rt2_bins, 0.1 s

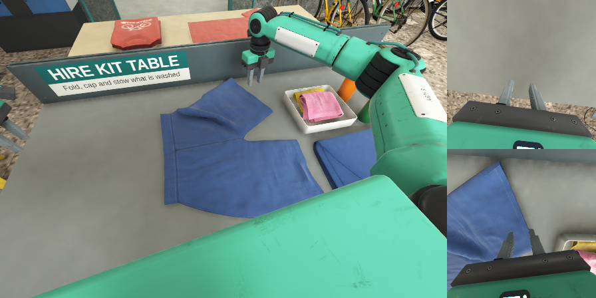R 707 -349 92, 0 -1 -100, 13 -99 1, 33. L 611 425 126, -1 -1 -100, -99 13 0, 34. Base. Camera 125 -22 545, 55 -18 -82, -32 -95 0

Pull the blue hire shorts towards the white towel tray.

0 132 133 122 129 128 137 179 128 128 128 128 128 128 177 128 128 128
